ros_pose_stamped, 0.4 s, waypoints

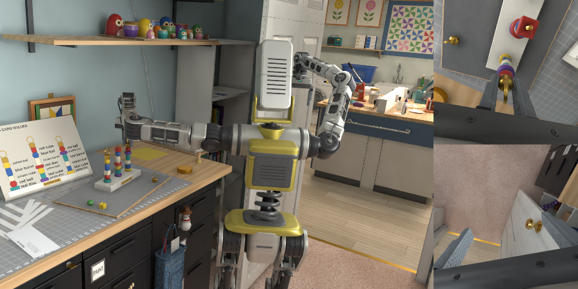R 471 -172 394, 0 0 -100, 0 100 0, 110. L 329 609 170, -1 0 -100, 26 97 0, 22. Base. Camera -1425 215 719, 96 -1 -29, 1 -100 7
right_pose: {position: {x: 0.4707, y: -0.1724, z: 0.3940}, orientation: {x: 0.000, y: 1.000, z: 0.000, w: 0.000}}
right_gripper: {position: 0.1100}
left_pose: {position: {x: 0.3286, y: 0.6088, z: 0.1698}, orientation: {x: -0.132, y: -0.991, z: 0.001, w: 0.003}}
left_gripper: {position: 0.0221}
base: {forward: 0.0000, left: 0.0000, turn_left: 0.000}

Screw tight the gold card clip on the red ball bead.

right_pose: {position: {x: 0.4708, y: -0.1734, z: 0.3932}, orientation: {x: 0.000, y: 1.000, z: 0.000, w: 0.000}}
left_pose: {position: {x: 0.3291, y: 0.6086, z: 0.1700}, orientation: {x: -0.556, y: -0.831, z: 0.003, w: 0.000}}
left_gripper: {position: 0.0171}
